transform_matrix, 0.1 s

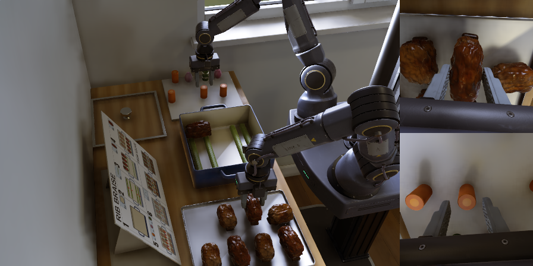R 418 -435 944, 0 0 -100, 100 -1 0, 45. L 406 169 933, 0 0 -100, -100 6 0, 46. Base. Camera 729 889 1946, -16 -71 -68, -98 22 0
right matrix: 0.006 1.000 0.001 0.418 1.000 -0.006 0.001 -0.435 0.001 0.001 -1.000 0.944; gripper: 0.045
left matrix: -0.059 -0.998 0.001 0.406 -0.998 0.059 0.002 0.169 -0.002 -0.001 -1.000 0.933; gripper: 0.046
base: 0.000 0.000 0.000

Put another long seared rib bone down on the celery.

right matrix: 0.006 1.000 0.001 0.418 1.000 -0.006 0.000 -0.435 0.000 0.001 -1.000 0.944
left matrix: 0.048 -0.999 0.000 0.408 -0.999 -0.048 0.003 0.164 -0.003 -0.001 -1.000 0.992; gripper: 0.040
